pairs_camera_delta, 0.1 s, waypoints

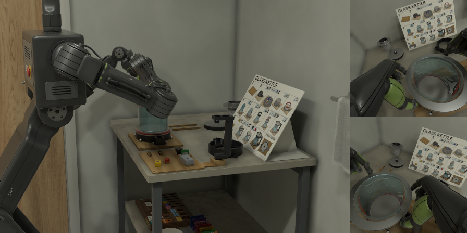R -70 -59 2089, -15 79 60, 95 -6 32, 51, tips 8 2 124, 12 91 125, 6 45 63, -10 43 56, -22 42 51. L -118 -92 2220, 10 99 -14, -95 6 -31, 47, tips 10 -5 124, 12 -90 125, 6 -45 63, -10 -43 56, -22 -42 51. Base. Camera 623, 0 -97 -24

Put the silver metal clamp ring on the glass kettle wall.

R: position x=-2 y=+19 z=+9 rotation rx=+0.5 ry=-0.4 rz=-0.1 grip=-14 thumb thumb_x=+7 thumb_y=+11 thumb_z=+1 index index_x=+3 index_y=-10 index_z=+1 middle middle_x=+0 middle_y=+0 middle_z=+0 ring ring_x=+0 ring_y=+0 ring_z=+0 little little_x=+1 little_y=-1 little_z=+0 | L: position x=+1 y=+24 z=+0 rotation rx=-0.4 ry=+0.8 rz=+0.2 grip=-14 thumb thumb_x=+5 thumb_y=-8 thumb_z=+1 index index_x=+3 index_y=+9 index_z=+1 middle middle_x=+0 middle_y=+0 middle_z=+0 ring ring_x=+0 ring_y=+0 ring_z=+0 little little_x=+1 little_y=+1 little_z=+1 | base forward=+0 left=+0 turn_left=+0.0
